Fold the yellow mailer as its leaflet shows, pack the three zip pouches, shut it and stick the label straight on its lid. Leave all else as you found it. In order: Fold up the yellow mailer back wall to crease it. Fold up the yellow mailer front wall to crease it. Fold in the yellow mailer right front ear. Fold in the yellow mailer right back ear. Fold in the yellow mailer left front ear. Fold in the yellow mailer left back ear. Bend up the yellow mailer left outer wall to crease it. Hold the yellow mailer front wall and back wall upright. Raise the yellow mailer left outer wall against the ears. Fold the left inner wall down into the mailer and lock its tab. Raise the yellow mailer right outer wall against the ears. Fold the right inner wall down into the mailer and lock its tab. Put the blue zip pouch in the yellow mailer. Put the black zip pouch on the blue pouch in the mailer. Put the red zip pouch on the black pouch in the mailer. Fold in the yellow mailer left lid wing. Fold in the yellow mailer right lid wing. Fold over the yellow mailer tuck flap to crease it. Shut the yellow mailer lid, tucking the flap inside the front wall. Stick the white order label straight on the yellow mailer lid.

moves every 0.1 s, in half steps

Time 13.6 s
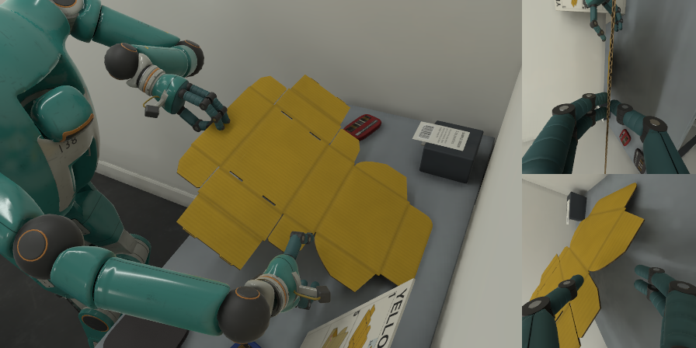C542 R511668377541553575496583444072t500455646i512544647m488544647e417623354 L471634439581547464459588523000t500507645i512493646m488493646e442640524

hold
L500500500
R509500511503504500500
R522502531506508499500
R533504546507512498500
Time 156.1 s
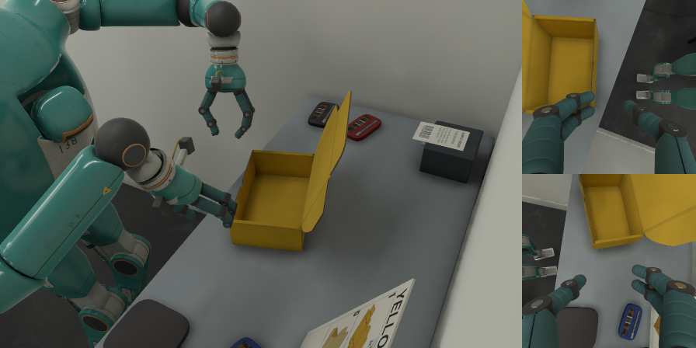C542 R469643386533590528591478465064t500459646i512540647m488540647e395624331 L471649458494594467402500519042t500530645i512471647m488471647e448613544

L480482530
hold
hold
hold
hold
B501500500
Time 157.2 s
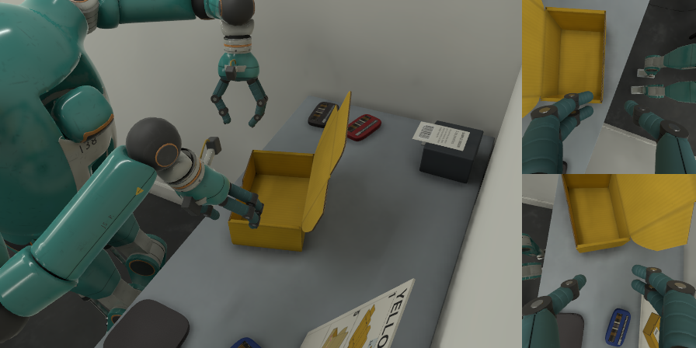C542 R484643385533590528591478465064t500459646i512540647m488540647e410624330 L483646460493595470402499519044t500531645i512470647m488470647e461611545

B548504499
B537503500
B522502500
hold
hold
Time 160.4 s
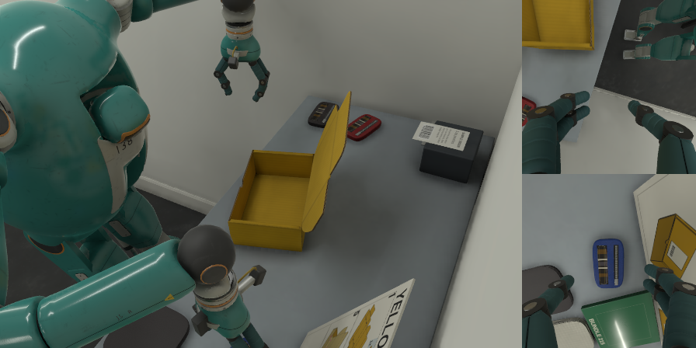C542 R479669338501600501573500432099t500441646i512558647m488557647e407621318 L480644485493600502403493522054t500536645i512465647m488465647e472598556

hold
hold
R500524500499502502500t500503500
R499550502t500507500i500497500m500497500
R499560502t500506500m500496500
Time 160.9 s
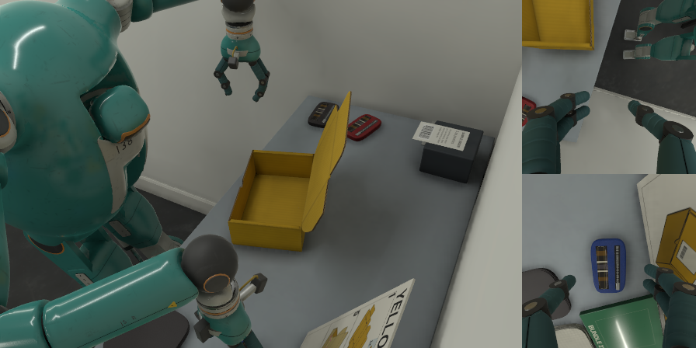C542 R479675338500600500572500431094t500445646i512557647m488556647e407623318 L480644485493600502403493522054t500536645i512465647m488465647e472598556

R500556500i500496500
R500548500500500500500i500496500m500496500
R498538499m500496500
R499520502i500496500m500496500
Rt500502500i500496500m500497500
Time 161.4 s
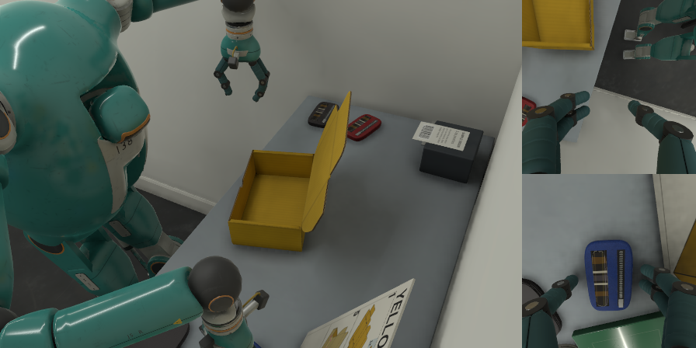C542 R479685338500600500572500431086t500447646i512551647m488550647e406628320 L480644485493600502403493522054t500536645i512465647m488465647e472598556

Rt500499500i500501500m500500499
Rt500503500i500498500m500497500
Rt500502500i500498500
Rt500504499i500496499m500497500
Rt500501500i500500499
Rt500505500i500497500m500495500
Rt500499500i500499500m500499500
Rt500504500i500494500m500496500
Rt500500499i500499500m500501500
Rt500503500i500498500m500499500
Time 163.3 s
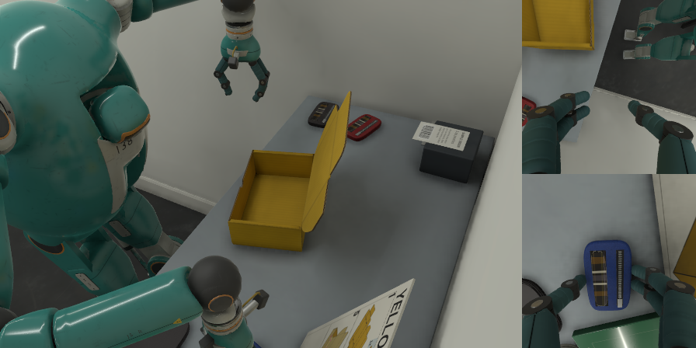C542 R479685338500600500572500431062t500460646i512538647m488539647e406628320 L480644485493600502403493522054t500536645i512465647m488465647e472598556

Rt500506500i500496500m500496500
Rt500511498i500493499m500493499
R500498500t500512498i500492499m500491499
R500484500t500512498i500491499m500490499
R501468498i500490499
R500458500
R502460501
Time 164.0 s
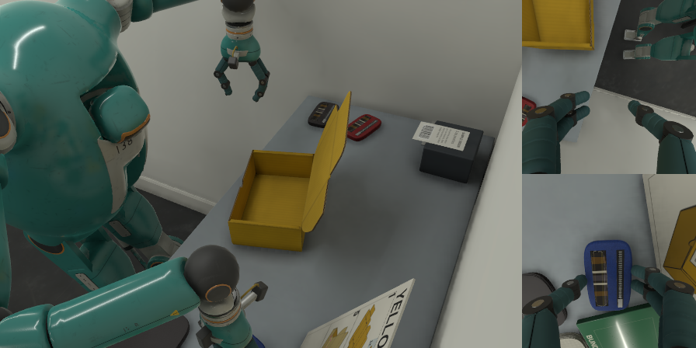C542 R479678338500600500572500431060t500461645i512538647m488538647e406626319 L480644485493600502403493522054t500536645i512465647m488465647e472598556

R500476500
hold
hold
hold
R507482538498478496500
R514462572499456492500
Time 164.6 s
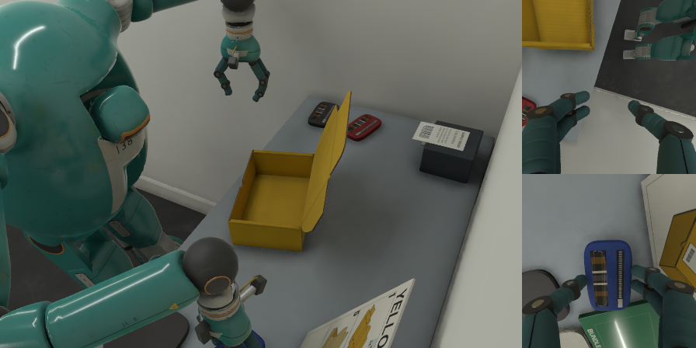C542 R479675341501600500576499435060t500461645i512538647m488538647e407625319 L480644485493600502403493522054t500536645i512465647m488465647e472598556

R517454589500448490500
R517458589500448490500 L500500500
R516462591500448490500
R517464589500448490500
R516474591501446491500
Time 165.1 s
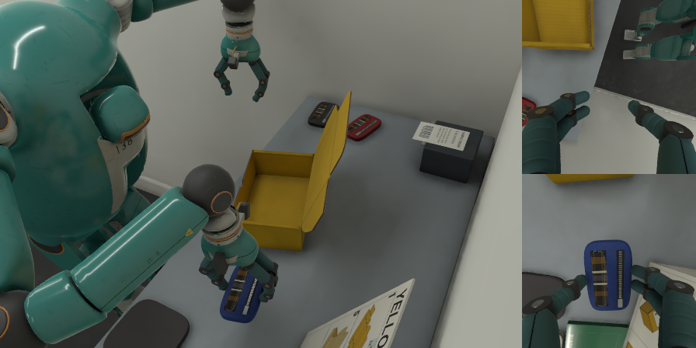C542 R484663365511599502597489479060t500461645i512538647m488538647e418624323 L480644485493600502403493522054t500536645i512465647m488465647e472598556

R516482593502446494500
R518488595501448496500
R519490596501448496500
R520494599501446496500
R520498599500446497500
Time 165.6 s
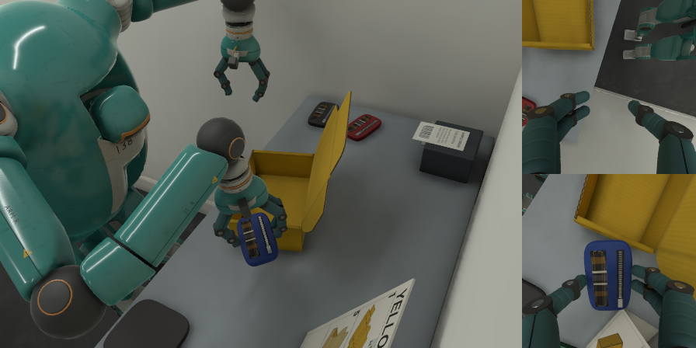C542 R489660391514599508595484528060t500461645i512538647m488538647e433625334 L480644485493600502403493522054t500536645i512465647m488465647e472598556

R520500599498448499500
R520500601497450500500e563488563
R519502603496450502500e566468566
R520502601494452505500e565464574
R517500602490452507500
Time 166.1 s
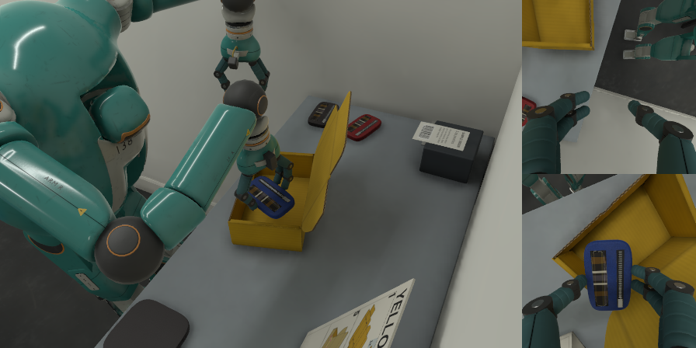C542 R494660419508599509571488569060t500461645i512538647m488538647e450620352 L480644485493600502403493522054t500536645i512465647m488465647e472598556

R516506596487456508500
R514538559488474506500
R510574520492492504500
R507590498496500502500
R506584495496500502500
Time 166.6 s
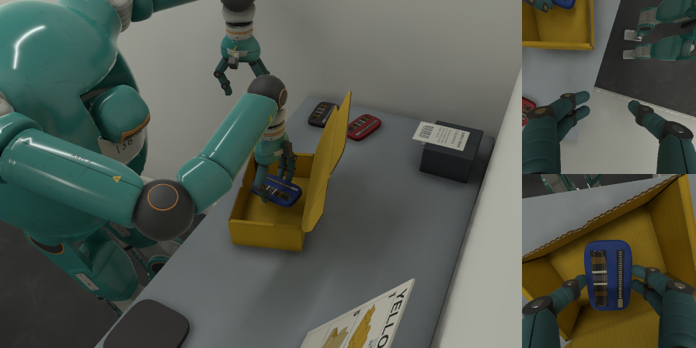C542 R497673432500600501555499583060t500461645i512538647m488538647e457622368 L480644485493600502403493522054t500536645i512465647m488465647e472598556

R507566498
R503546500t500509499i500493499m500493499
R500524500t500503500i500498500m500497500
Rt500499500i500501500m500501500
Rt500498500i500502500m500502500
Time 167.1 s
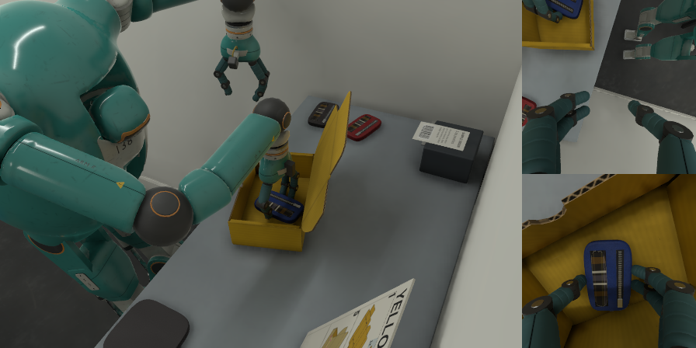C542 R498684432500600500555500583061t500460646i512538647m488538647e455627370 L480644485493600502403493522054t500536645i512465647m488465647e472598556

Rt500497500i500504500m500504500
Rt500497500
hold
hold
Rt500496500i500504500m500504500
hold
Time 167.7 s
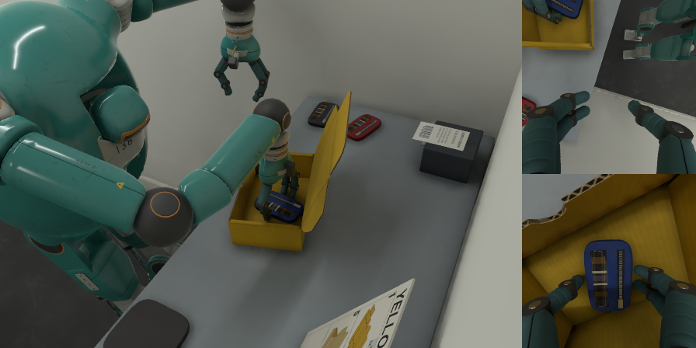C542 R498684431500600500555500583071t500455646i512544647m488544647e455627370 L480644485493600502403493522054t500536645i512465647m488465647e472598556

hold
hold
Rt500496500i500504500m500504500
Rt500497500
hold
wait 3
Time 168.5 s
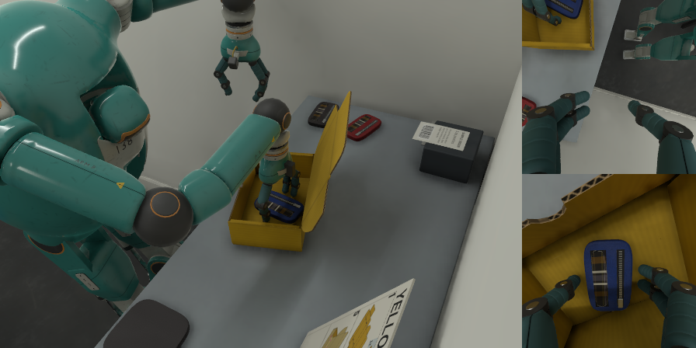C542 R498684431500600500555500583081t500451646i512549647m488549647e455627370 L480644485493600502403493522054t500536645i512465647m488465647e472598556

R497454500 L527514500502502501500t500503500i500497500m500497500
R494410501497500500500i500499500m500499500 L553530502503506502500t500504500i500496500m500496500
R494392495501504498500 L564536507503506502500t500505500i500495500m500495500
R486402485508512499500t500504500i500496500m500496500e506452462 L564534514503506502500
R468420459518524499500i500498500m500498500e482470423 L562530520502506501500t500505500i500495500m500495500
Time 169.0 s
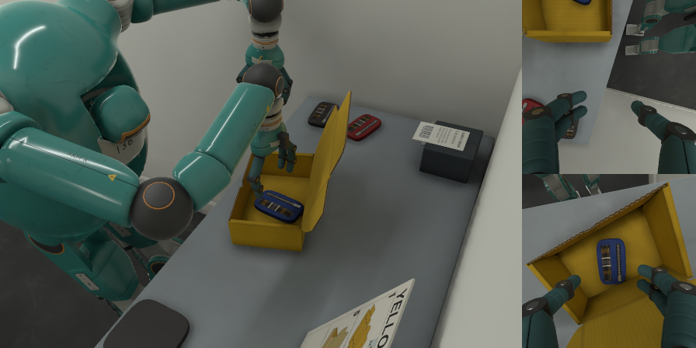C542 R495661429502600504560496580078t500452646i512547647m488547647e457618365 L494651487491599505404490526063t500541645i512461647m488461647e473602554

R451442435526532499500t500503500i500497500m500497500e453498394 L558528525502506501500
R439462421523536502500t500503500i500496500m500496500 L556526529502506501500t500505500i500495500m500495500
R434470417519536504500i500495500m500495500 L555524533500508500500
R432472420515536506500i500495500m500495500 L554524537500508500500t500505500i500495500m500495500
R432472420513536509500t500504500i500495500m500495500 L555524540500506500500
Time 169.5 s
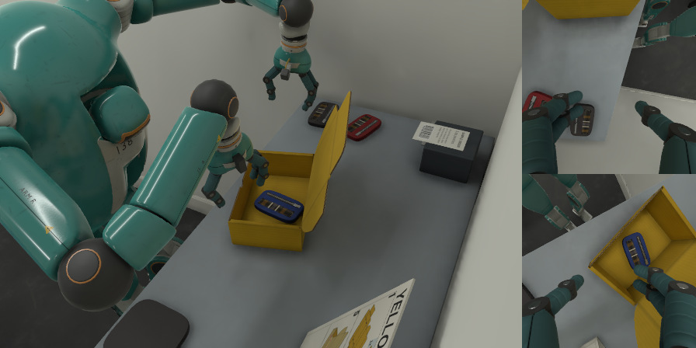C542 R479651409505598522583484554069t500456646i512542647m488542647e441618338 L510658496490599506406488533075t500547645i512455647m488455647e473604554

R432472420510534510500t500505500i500495500m500495500 L555524540501506498500t500506500i500494500m500494500
R432472420509534511500i500495500m500495500 L552524541501506498500t500504500i500496500m500496500
R431472422508534513500t500505500i500495500m500495500 L550522544500506497500t500505500i500494500m500494500
R436472428506530512500t500501500i500499500m500499500 L549522545497506498500t500503500i500497500m500497500
R460482456502518507500t500505500i500497500m500497500 L547522547497506498500t500505500i500495500m500495500
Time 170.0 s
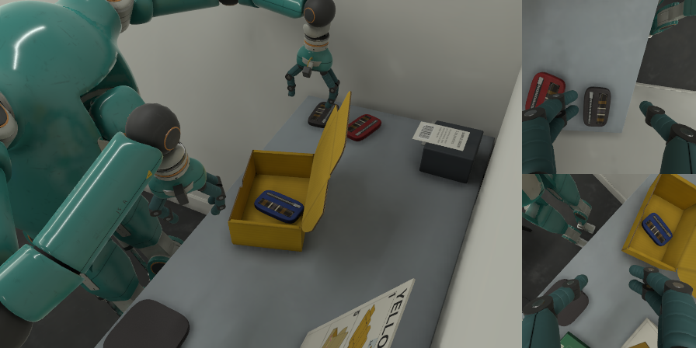C542 R461643388503596528596489526058t500461646i512536647m488536647e416613318 L524665508491599505408490538088t500553646i512448647m488448647e473606554

Rt500502500i500499500m500499500 L546522549498506496500t500503500i500498500m500498500
Rt500504500i500497500m500497500 L545524553496506495500t500506500i500494500m500494500
Rt500501500i500499500m500499500 L541520550495506494500t500504500
R500500500 L524510532
Rm500501500
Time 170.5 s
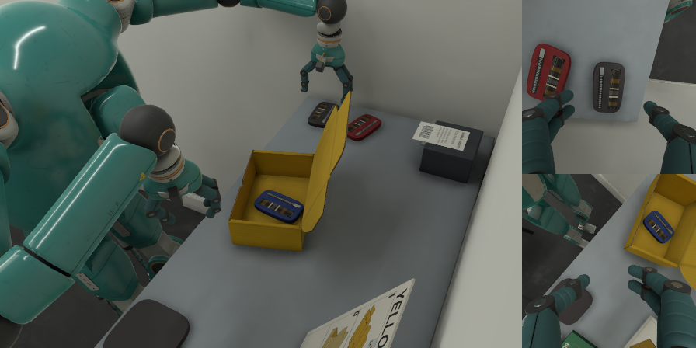C542 R460643388503596528596490525053t500464646i512535647m488534647e414611317 L533669519495600503410494542099t500558646i512442647m488442647e472607555

L500500500501500498500
hold
L500504500t500498500i500502500m500502500
L500518500498500499500t500494500
L498536499497500498500t500496500i500503500m500503500
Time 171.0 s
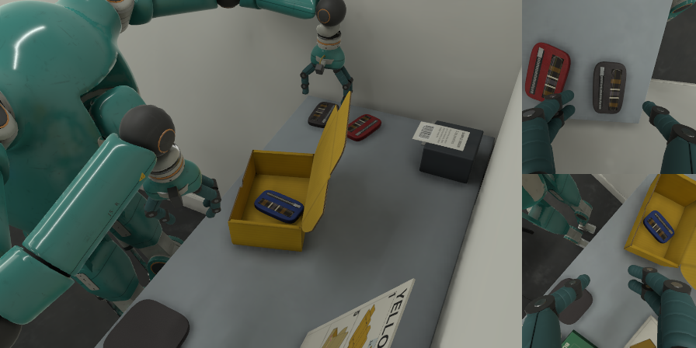C542 R460643388503596528596490525054t500464646i512535647m488535647e414611317 L533672519496600502409495542095t500555646i512444647m488444647e472608555

L497544500498500496500i500501500m500501500e494512505
L499542502496500495500t500495500i500503500m500504500
L499540502496500495500t500498500i500504500m500504500
L499538502498502496500t500501500i500501500m500501500
L500532500t500498500i500504500m500504500
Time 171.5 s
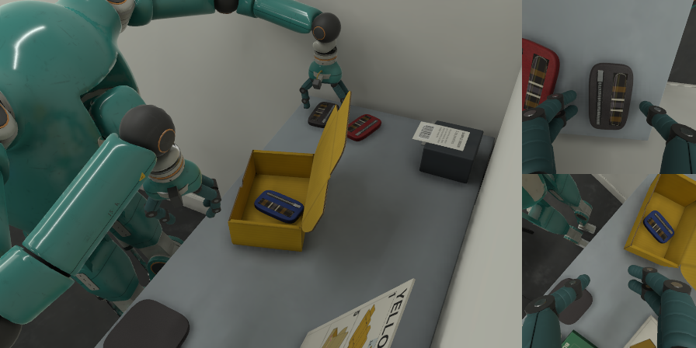C542 R460643388503596528596490525054t500464646i512535647m488535647e414611317 L533683519499600500410499543089t500553646i512447647m488447647e470612556

L500526500t500498500i500504500m500504500
L498516499t500501500i500501500m500501500
Lt500497500i500504500m500504500
Lt500499500i500502500m500501500
Lt500498500i500503500m500503500
Lt500499500i500503500m500502500
Lt500498500i500502500
Lt500494500i500505500m500505500
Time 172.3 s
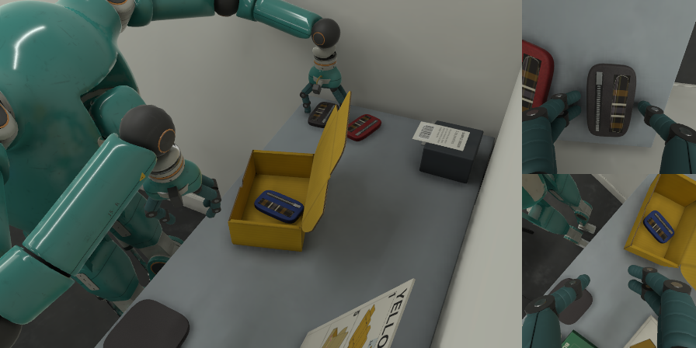C542 R461643388503596528596490525054t500464646i512535647m488535647e414611317 L532686519500600500410499543080t500549646i512453647m488452647e469614556

Lt500499500i500501500m500501500
Lt500495500i500505500m500505500
Lt500501500i500501500m500501500
Lt500496500i500504500m500504500
Lt500502500i500501500m500501500
Lt500498500i500503500m500503500
Lt500497500i500503500m500503500
Lt500496500i500505500m500505500
Lt500496500i500505500m500505500
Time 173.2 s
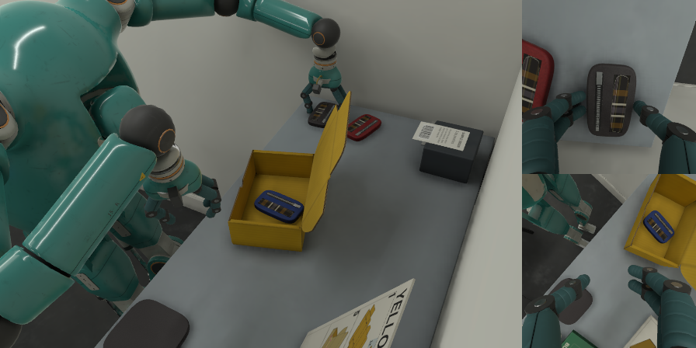C542 R460643388503596528596490525054t500464646i512535647m488535647e414611317 L532685519500600500410500543066t500543646i512460647m488460647e469614556

Lt500495500i500505500m500505500
Lt500495500i500505500m500505500
Lt500499500i500501500m500501500
Lt500495499i500504499m500504499
Lt500491499i500507499m500507499
L500498500t500488498i500509499m500509499
L500482500m500508499
L500466500t500487498i500509499m500509499
L500460500
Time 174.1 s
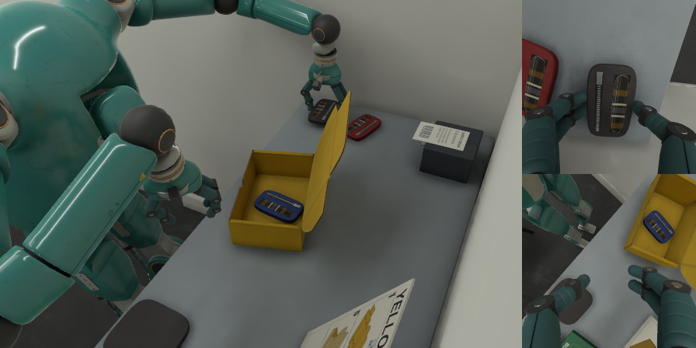C542 R461643388503596528596490525054t500464646i512535647m488535647e414611317 L532682519500600500410500543061t500540645i512463647m488463646e469612557

L502462501i500510499
L502476501
L500492500
hold
hold
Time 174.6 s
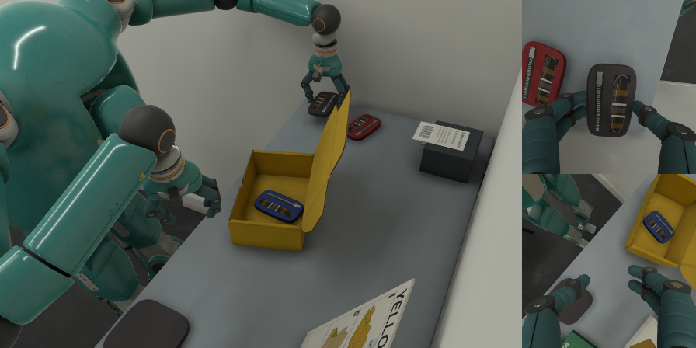C542 R461643388503596528596490525054t500464646i512535647m488535647e414611317 L533677519500600500410500543061t500540645i512463647m488463646e469610557

L483482465502512504500
L464464431504526508500
L451454417504532508500
L445456423502532507500
L441456428500532503500
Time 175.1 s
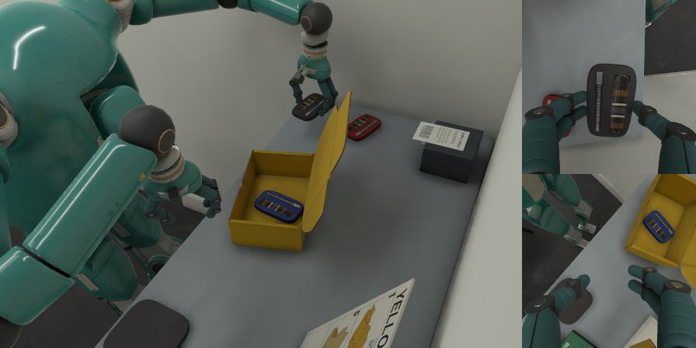C542 R461643388503596528596490525054t500464646i512535647m488535647e414611317 L521667501495600504423494563061t500540645i512463647m488463646e473608554

L443462426499532502500e513484485
L447470419499534502500
L449478413499534502500
L454484410497534500500
L458488408496534499500
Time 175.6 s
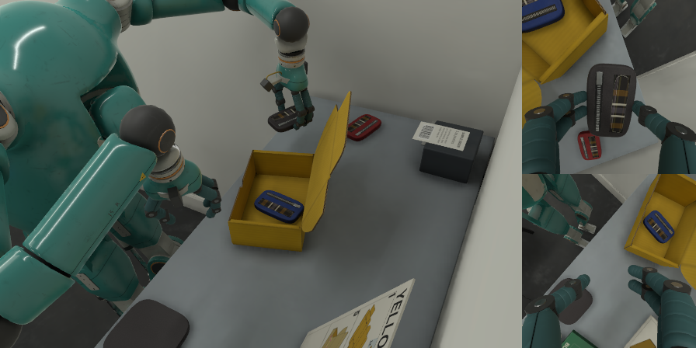C542 R461643388503596528596490525054t500464646i512535647m488535647e414611317 L509661481496600504444495583061t500540645i512463647m488463646e478606546

L462494406496532499500
L466496404497532500500
L470498402497532500500
L476500401497530498500
L482504400497530498500
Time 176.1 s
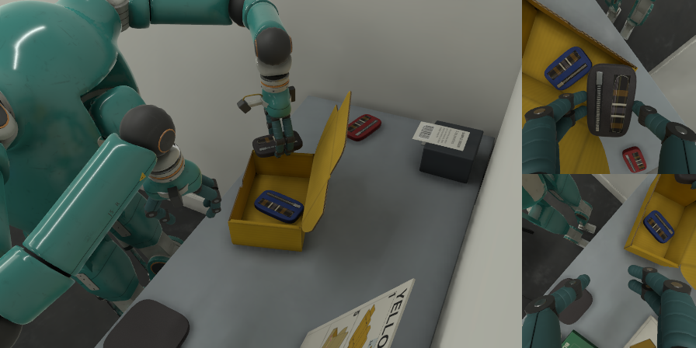C542 R461643388503596528596490525054t500464646i512535647m488535647e414611317 L499660453498600502473498596061t500540645i512463647m488463646e485609526

L486504398497530498500
L488504397497528498500
L490510406497526498500
L496538440
L507566478498504499500e494526481
